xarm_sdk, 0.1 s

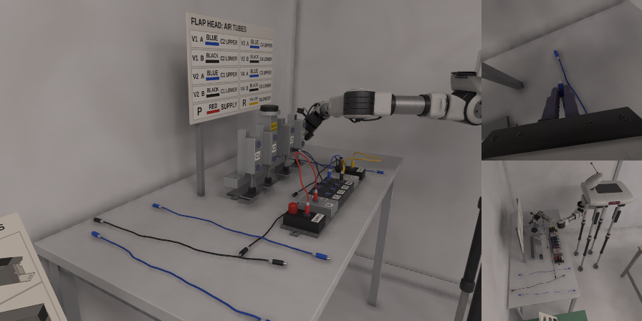R 889 -110 935, 66 -13 -74, -19 -98 0, 11. Base. Camera 297 1303 1300, 50 -82 -28, -85 -52 1
arm.set_servo_cartesian([888.6, -110.0, 934.9, 179.8, -41.9, -10.7])
arm.set_gripper_position(81)
base.move(0.0, 0.0, 0.0)

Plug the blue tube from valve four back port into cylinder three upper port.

arm.set_servo_cartesian([866.8, -112.9, 949.9, 179.8, -41.9, -10.2])
arm.set_gripper_position(0)
